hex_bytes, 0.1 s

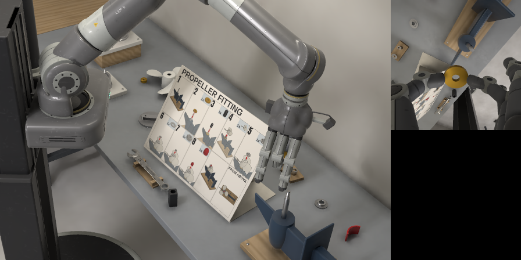R 271 1003 1162, -1 100 -1, -43 -1 -90, 37, tips 0 -31 159, 30 95 176, 0 29 160, -30 96 176. Base. Camera 1308, 3 62 78, 100 -5 0

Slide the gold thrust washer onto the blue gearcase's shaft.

86A87082280E7FB85EDA8800800800800800800800800800800800800800800800
